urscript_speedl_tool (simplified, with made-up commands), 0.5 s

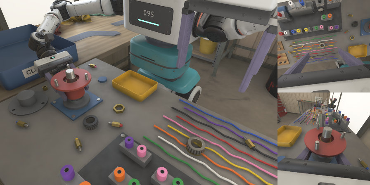R -224 420 533, 64 46 -62, -69 0 -72, 77. L 157 208 337, 0 100 0, -77 0 63, 128. Base. Camera 1326, 1 62 79, 100 -2 0

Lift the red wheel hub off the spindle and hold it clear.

right: speedl(in_tool([0.031, 0.002, -0.013, 0.00, 0.00, 0.00]), a=5)
right: rq_move(133)
left: speedl(in_tool([0.002, 0.007, 0.001, 0.00, 0.00, 0.00]), a=5)
left: rq_move(80)
set_base([0.000, 0.000, 0.000])
